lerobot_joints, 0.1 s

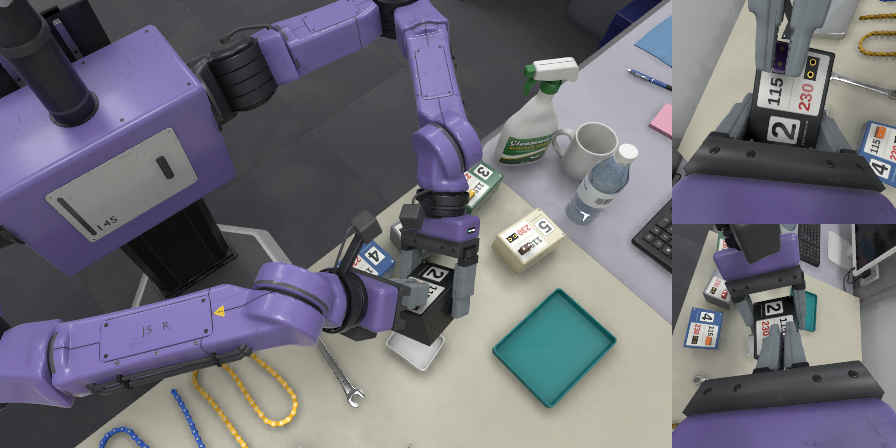R joints 112 0 85 67 109 56 -73, 530 227 260, 15 72 -67, 82 29 50, 9. L joints 124 83 67 118 89 57 -64, 539 265 193, 58 -49 -65, -81 -30 -50, 74. Torso joints 620. Camera 674 32 897, -39 24 -89, 59 81 -4
{"right_j1.pos": 112.4, "right_j2.pos": 0.2, "right_j3.pos": 85.2, "right_j4.pos": 66.8, "right_j5.pos": 108.8, "right_j6.pos": 56.0, "right_j7.pos": -72.7, "right_grip.pos": 9, "left_j1.pos": 124.3, "left_j2.pos": 83.1, "left_j3.pos": 66.7, "left_j4.pos": 117.9, "left_j5.pos": 89.3, "left_j6.pos": 56.5, "left_j7.pos": -64.0, "left_grip.pos": 79, "t1.pos": 619.9}

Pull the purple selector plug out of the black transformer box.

{"right_j1.pos": 110.9, "right_j2.pos": 1.9, "right_j3.pos": 86.7, "right_j4.pos": 68.3, "right_j5.pos": 109.4, "right_j6.pos": 54.7, "right_j7.pos": -73.7, "right_grip.pos": 0, "left_j1.pos": 124.4, "left_j2.pos": 82.4, "left_j3.pos": 66.6, "left_j4.pos": 117.7, "left_j5.pos": 88.4, "left_j6.pos": 57.0, "left_j7.pos": -63.0, "left_grip.pos": 68, "t1.pos": 620.0}
